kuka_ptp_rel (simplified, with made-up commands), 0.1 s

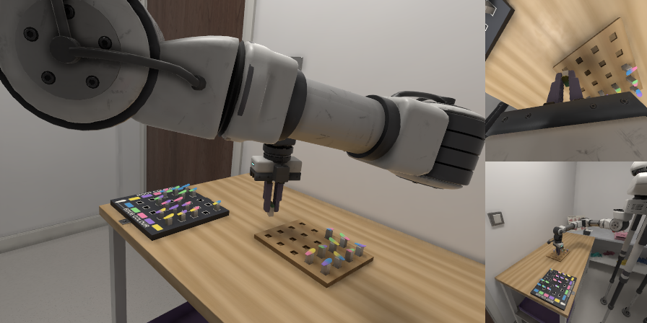R joints 31 80 -95 107 -101 89 12, 680 188 83, 0 0 -100, 90 -43 1, 12. Torso joints 687. Base. Camera 163 -272 382, 64 72 -27, 76 -64 9

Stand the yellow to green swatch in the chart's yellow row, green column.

PTP_REL {A1 -2.81, A2 -0.51, A3 0.28, A4 0.59, A5 -0.31, A6 0.57, A7 7.94}
GRIP(8.6)
